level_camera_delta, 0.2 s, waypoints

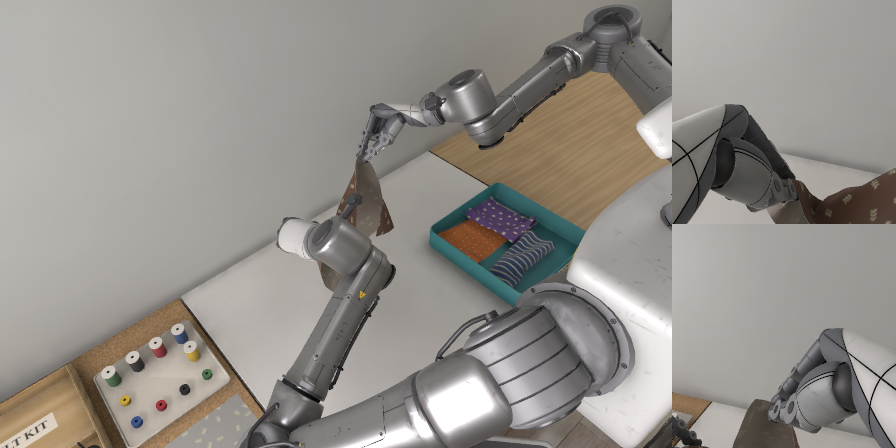R 28 605 819, -56 77 -30, -61 -14 78, 0, tips 17 44 135, 20 56 136, 7 49 68, -11 47 60. L -88 733 710, 16 81 56, 94 4 -34, 0, tips 17 -41 136, 18 -56 136, 7 -48 68, -11 -46 61. Base. Camera 1783, -4 70 71, 100 5 0

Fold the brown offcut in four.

R495510490494499506500t503522492i502479491m500499500r500499500 L480490480491510506501t503478492i504521491m500500500r500500500 B500500500
